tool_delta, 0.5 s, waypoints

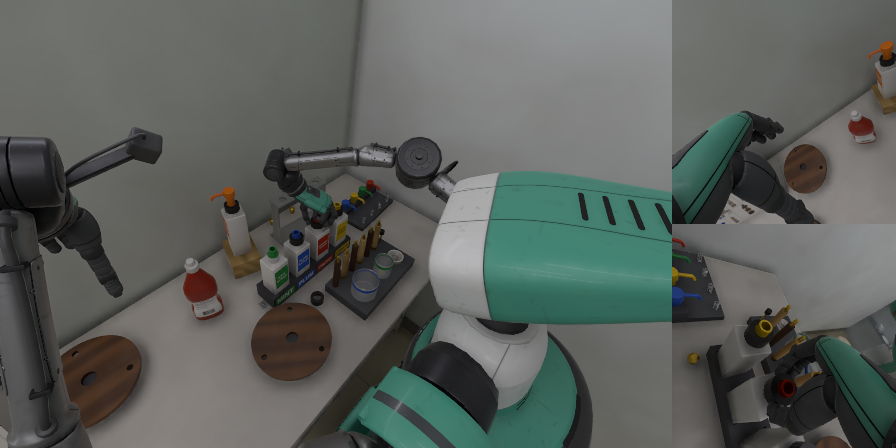R -13 614 653, 0 100 0, 100 0 4, 33, tips 15 22 124, 24 69 125, 6 70 125, -10 42 56, -22 42 51. L -288 328 255, 1 100 0, 74 0 -67, 96, tips 15 12 123, 21 -106 124, 4 -106 125, -13 -107 122, -28 -104 102. Base. Camera 800, 5 69 72, 100 -7 0

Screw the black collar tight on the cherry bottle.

R500500499500500464505t500497500i500502500m500503500r500499500l501500500 L500500500 B500500500
